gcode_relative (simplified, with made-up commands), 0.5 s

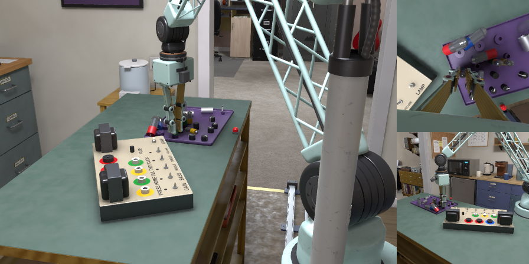R 741 -284 48, 0 0 -100, -8 -100 0, 20. Base. Camera -225 803 595, 58 -73 -37, -79 -62 -1

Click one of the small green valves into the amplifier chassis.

G91 G1 X0.2 Y0.4 Z9.9 A0.0 B0.0 C0.0 S0.0
